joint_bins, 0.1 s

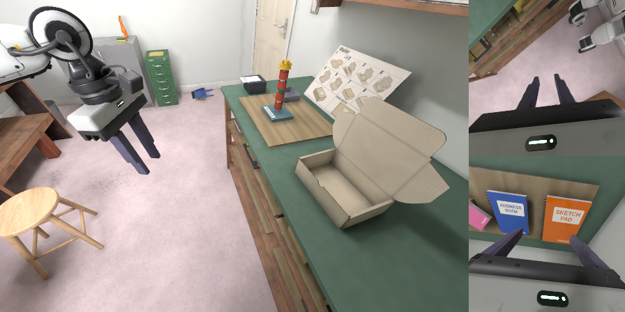R joints 90 114 -104 56 -102 86 -69, -17 -813 82, -36 -7 -93, 22 -98 -1, 127. L joints 99 46 -86 100 -78 93 -50, 466 189 221, 1 -13 -99, -97 25 -5, 40. Torso joints 362. Base. Camera 152 -3 535, 72 -2 -69, -3 -100 0

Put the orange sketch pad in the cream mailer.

131 119 121 111 133 125 120 252 128 128 128 128 128 128 128 80 128 128 128 128
